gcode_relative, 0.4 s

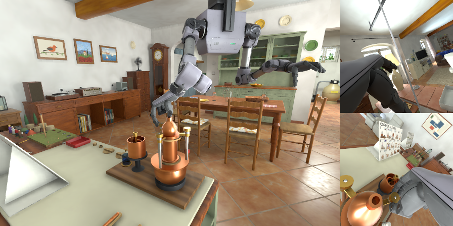R 494 -518 261, 0 0 -100, -52 -85 0, 24, tips 14 28 124, 22 66 126, 5 66 125, -12 41 58, -27 38 53. L 457 249 426, 66 -26 -71, -75 -13 -65, 96, tips 15 12 123, 26 -105 124, 5 -106 125, -16 -106 122, -40 -102 103. Base. Camera 1130 -641 467, -94 23 -25, 24 97 -1

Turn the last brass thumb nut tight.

T1 G91 G1 X0.4 Y-0.1 Z-0.7 A-0.1 B0.3 C48.0 S30.0
T1 M100 (thumb) 1.0 -3.2 0.0
T1 M100 (index) 0.1 4.1 0.0
T1 M100 (middle) 0.0 2.9 0.0
T1 M100 (ring) 0.1 -0.9 4.0
T1 M100 (little) 0.0 -1.0 2.9
